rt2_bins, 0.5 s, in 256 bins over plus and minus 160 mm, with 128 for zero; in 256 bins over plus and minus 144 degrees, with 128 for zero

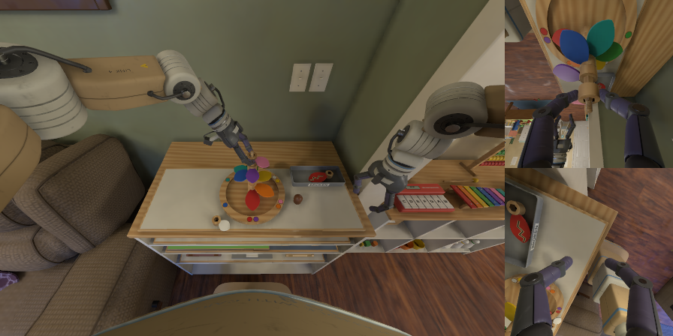R 369 -353 175, 0 0 -100, -93 -36 0, 50, tips 0 -34 146, 0 33 147. L 489 3 242, 3 -51 -86, 100 5 0, 25, tips 0 21 145, 0 -20 146. Base. Head 0 49. Camera 96 -2 635, 66 0 -75, 0 -100 0

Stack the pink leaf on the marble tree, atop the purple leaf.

0 128 128 128 128 128 128 154 128 128 128 128 128 128 128 128 115 128 128 128 200 128 142 132 128 108 135 128 128 128 128 128
